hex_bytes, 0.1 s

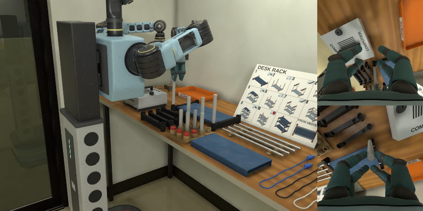R 100 327 1460, -1 100 -1, -21 1 98, 12, tips 19 -13 131, 19 16 131, -19 8 129, -19 -10 129. L 9 298 1642, 0 100 0, 98 0 22, 34, tips 19 25 131, 19 -25 131, -19 -25 131, -19 25 131. Base. Camera 1297, 0 31 95, 100 -1 0

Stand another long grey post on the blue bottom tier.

800800800800800800FFF80080D7FA8007E87F28007E17F78008137F7800800800800800800B0E800800800800800800800800800800800800800800800
